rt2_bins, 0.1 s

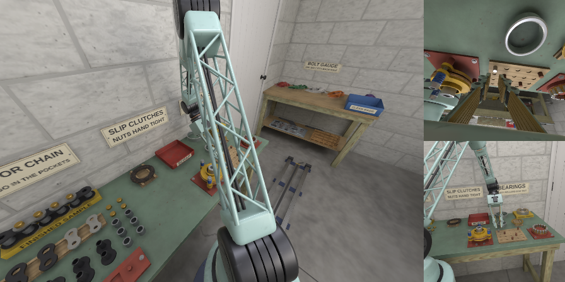R 436 -387 66, -65 -1 -76, 1 -100 1, 25. Base. Camera 37 144 669, 51 -61 -61, -76 -65 0

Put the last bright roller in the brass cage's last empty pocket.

0 128 128 128 128 128 128 219 128 128 128
